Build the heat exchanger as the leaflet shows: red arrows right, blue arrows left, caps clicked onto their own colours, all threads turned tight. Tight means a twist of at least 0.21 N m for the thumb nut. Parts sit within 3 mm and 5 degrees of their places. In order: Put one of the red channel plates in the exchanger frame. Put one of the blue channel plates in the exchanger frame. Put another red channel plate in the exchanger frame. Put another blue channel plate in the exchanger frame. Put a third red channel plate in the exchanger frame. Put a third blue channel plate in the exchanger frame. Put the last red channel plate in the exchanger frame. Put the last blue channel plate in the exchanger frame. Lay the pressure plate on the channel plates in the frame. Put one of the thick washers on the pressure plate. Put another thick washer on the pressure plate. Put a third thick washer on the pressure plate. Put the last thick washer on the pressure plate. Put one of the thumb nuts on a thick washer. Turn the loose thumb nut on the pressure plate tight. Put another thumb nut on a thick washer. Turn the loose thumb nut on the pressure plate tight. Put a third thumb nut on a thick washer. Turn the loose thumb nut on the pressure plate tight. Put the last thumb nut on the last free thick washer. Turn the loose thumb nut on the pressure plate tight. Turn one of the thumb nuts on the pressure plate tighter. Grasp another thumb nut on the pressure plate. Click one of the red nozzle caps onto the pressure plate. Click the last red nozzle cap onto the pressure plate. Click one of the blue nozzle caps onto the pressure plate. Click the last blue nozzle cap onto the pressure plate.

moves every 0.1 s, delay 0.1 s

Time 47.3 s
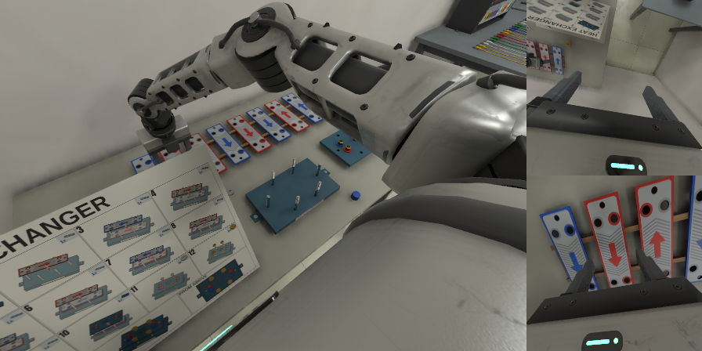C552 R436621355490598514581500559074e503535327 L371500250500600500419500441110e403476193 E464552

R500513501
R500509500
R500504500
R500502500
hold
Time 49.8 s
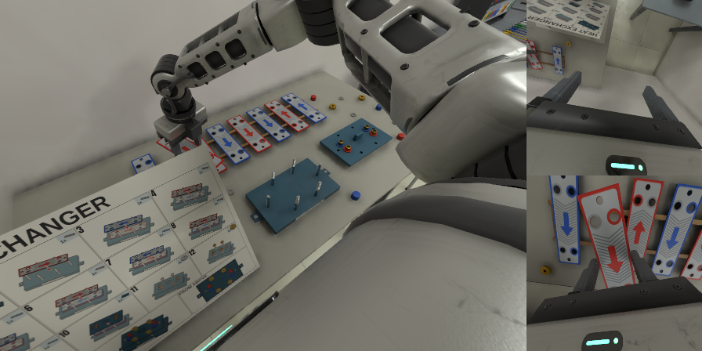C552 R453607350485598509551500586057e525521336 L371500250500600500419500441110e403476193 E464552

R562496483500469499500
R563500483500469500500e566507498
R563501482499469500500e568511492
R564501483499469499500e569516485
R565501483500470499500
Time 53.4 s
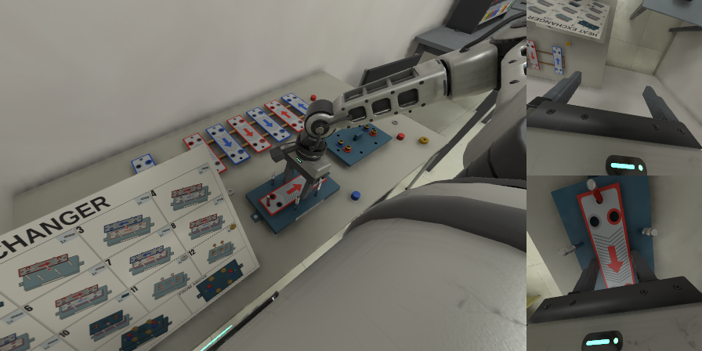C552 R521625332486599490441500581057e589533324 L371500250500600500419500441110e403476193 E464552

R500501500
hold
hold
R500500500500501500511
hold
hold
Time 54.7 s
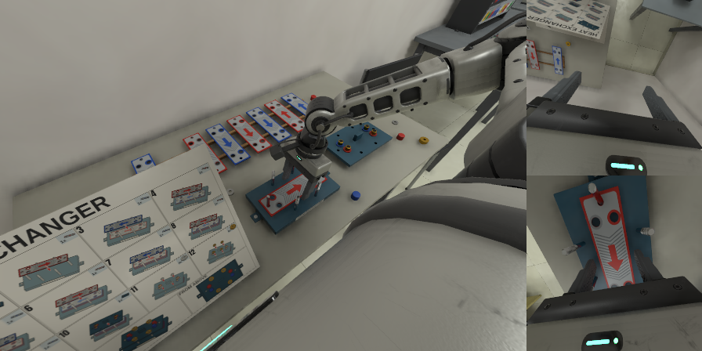C552 R521622332486599490442500581068e590533323 L371500250500600500419500441110e403476193 E464552

R499464501
R495462503500502500500
R486470509499506500500
R477481517499510501506
R464495527499515501500e467491524
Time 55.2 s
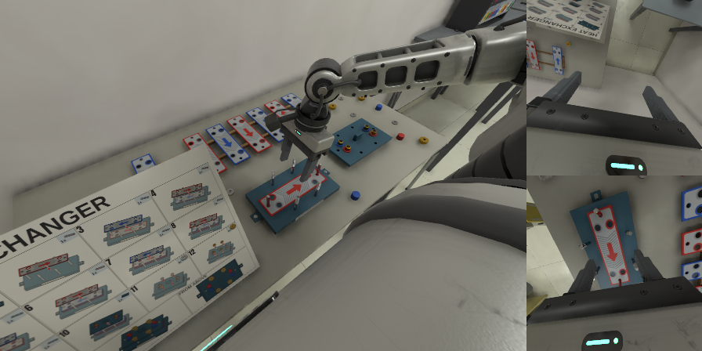C552 R515603337485598490446500584069e591529323 L370499251500600500420500440110e402474194 E464552

R454505533499520502500
R449510537500522502500
R448512538500523502500
R447513539500524502500
R447513539500524503500e445507516
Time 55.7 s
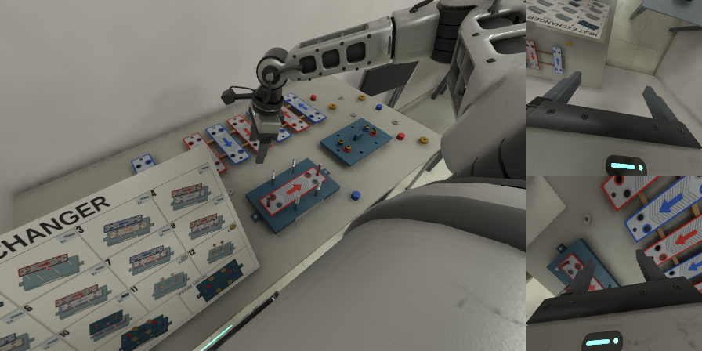C552 R492608353480598496482500598074e570529334 L371500250500600500419500441110e403476193 E464552

R447513538500523503500e445507510
R448512535501523503500
R448511523501523502500
R448508509501524502500
R448505491502524502500
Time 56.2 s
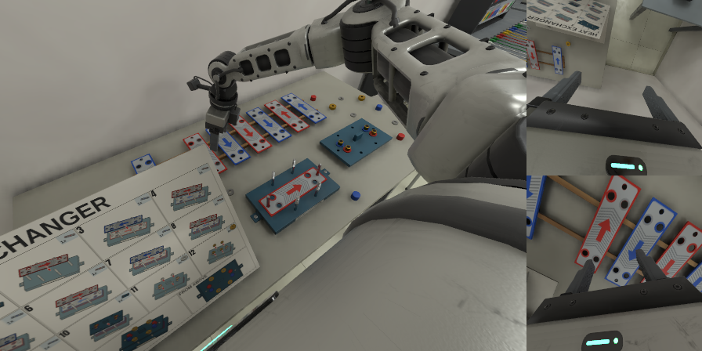C552 R464614369476597505524501597074e540534339 L371501250500600500419500441110e403476192 E464552

R448503476502523502500
R447501468502523502500
R448501465502524502500
R450501464502524502500
R453501466502522502500
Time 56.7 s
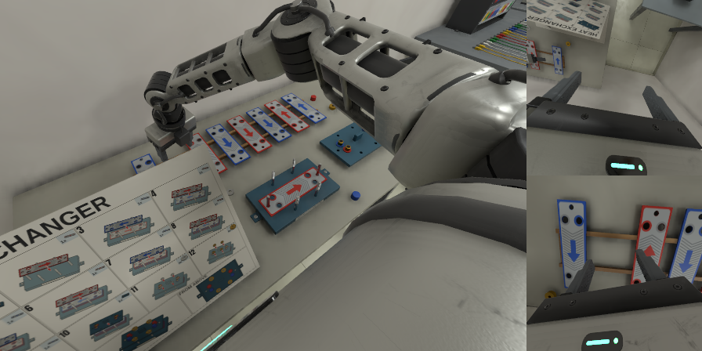C552 R436615355478596518563500578074e515534333 L371501250500600500419500441110e403476193 E464552

R461504472501518502500
R471506478501514501500
R483506488501508501500
R492505495500503501500
R498503499
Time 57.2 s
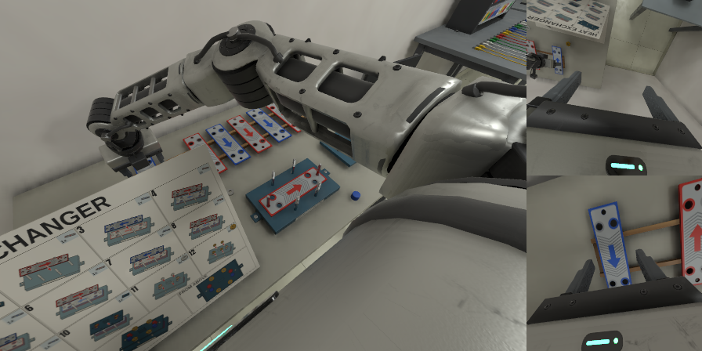C552 R420618343482595525581500559074e496538322 L371501250500600500419500441110e403476193 E464552

R499501499500500500500
hold
hold
hold
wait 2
R500503500
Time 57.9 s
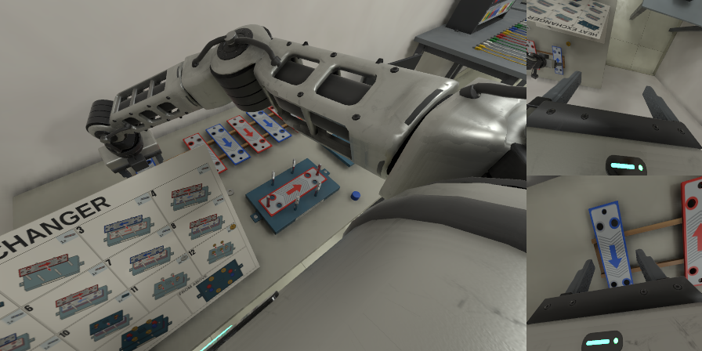C552 R419618343482595525581500559074e495538321 L371500250500600500419500441110e403476193 E464552

R500507500
R499512499
R499515499
R499516499
R499513500
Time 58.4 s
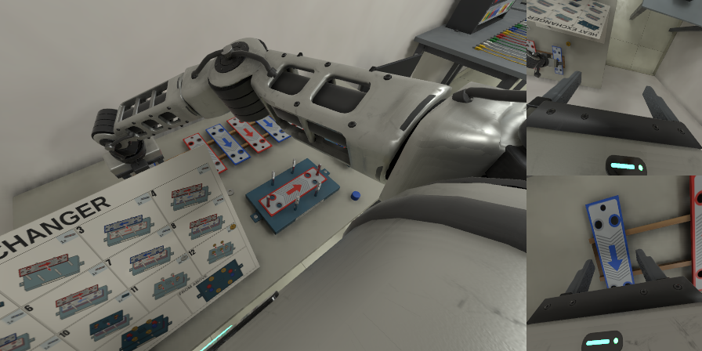C552 R419623343482595525581500559074e495541319 L371501250500600500419500441110e403476193 E464552

R500509500
R500505500
hold
hold
R500500500500500500460
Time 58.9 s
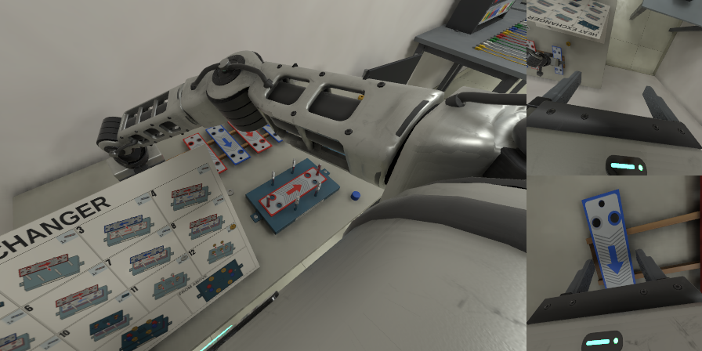C552 R419627343482595525581500559074e493545318 L371501250500600500419500441110e403476193 E464552

R500500500500500500460
R500500500500500500460
R500500500500500500490
R500500500500500500490
R500500500500500500490
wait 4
R501495501
R503489502500501500500
R508478506500505500500e506479510
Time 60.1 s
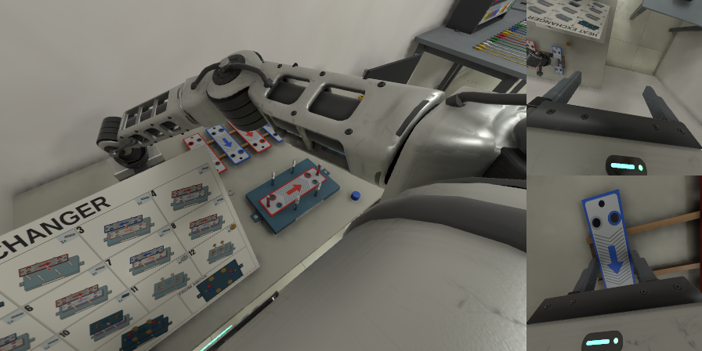C552 R419626343482595525581500559057e494544318 L371501250500600500419500441110e403476193 E464552

R514469510500509500500
R523461517500514500500
R531461522499518500500
R538468528499521500500
R543478531500521500500
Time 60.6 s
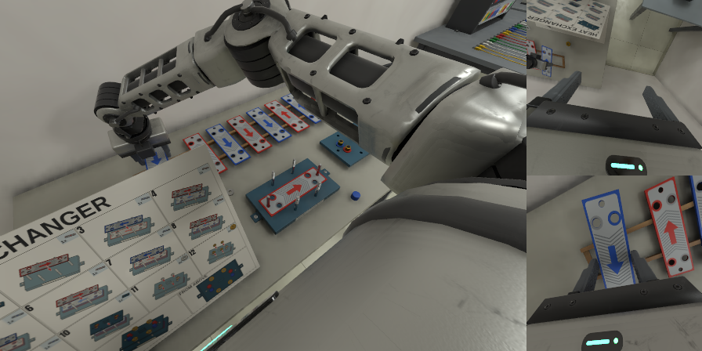C552 R429610350487595528591500542057e502530326 L371501250500600500419500441110e403476193 E464552

R548488534500521499500
R551495536500521499500
R552499533500522500500
R552500527500522500500
R552500513500521500500
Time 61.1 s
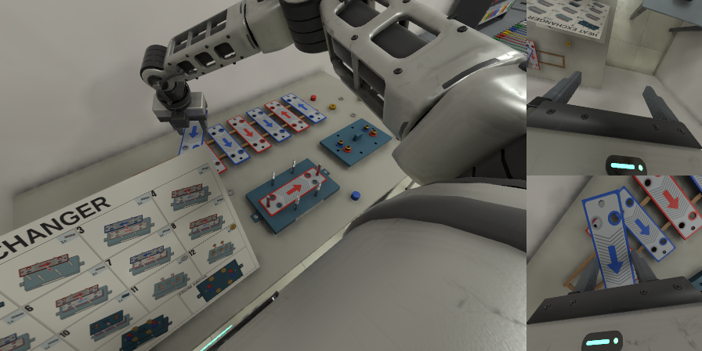C552 R454604367499595531600500503057e519524335 L371501250500600500419500441110e403476193 E464552

R552500498500521500500e535487506
R551500480500521499500e540493505
R550500467499521499500
R550500461499521500500
R550500460500521500500
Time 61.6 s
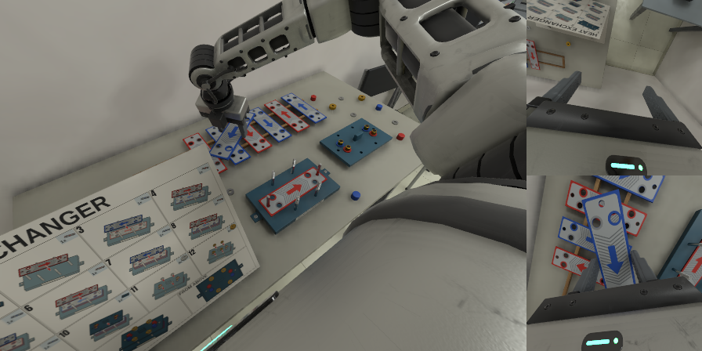C552 R482604363511595529593500464057e540520338 L371500250500600500419500441110e403476193 E464552

R551500459500522499500e542506497
R550500459499522499500
R549502460499521499500e542511493
R545502463500519500500e539515490
R536505470500515500500e530512491
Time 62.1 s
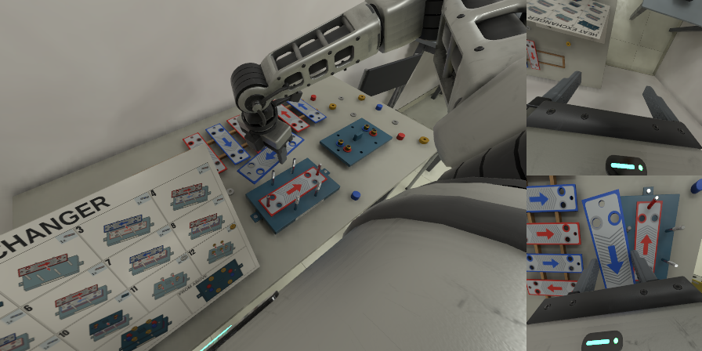C552 R509604342521595522572500431057e563522336 L371500250500600500419500441110e403476193 E464552

R527507478499511499500e522512492 Le500500500
R515506488499507499500e513511495
R506506495
R501503499
hold
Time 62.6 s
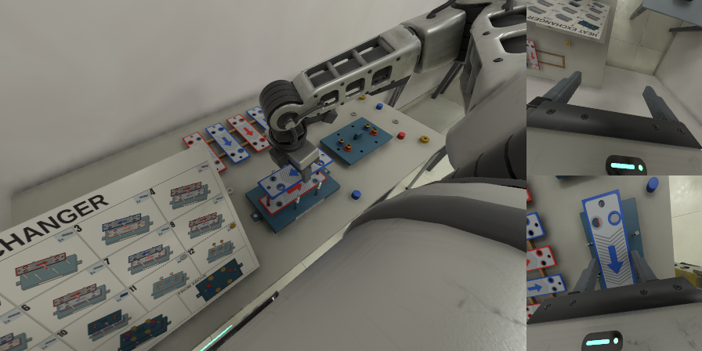C552 R521606332525595518559500419057e574527332 L371499250500600500419500441110e403476193 E464552

hold
hold
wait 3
R500501500
R500502500
R500505500
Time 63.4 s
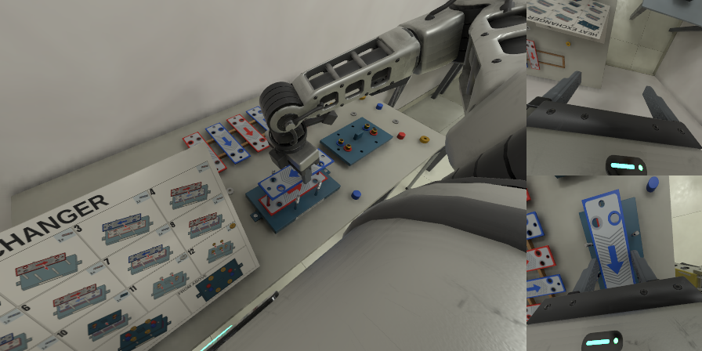C552 R521606332525595518559500419057e574527332 L371499250500600500419500441110e403476193 E464552

R499507500
R499508500
R500509499
R500511499500500499500
R500514500e497512501 Le500500500
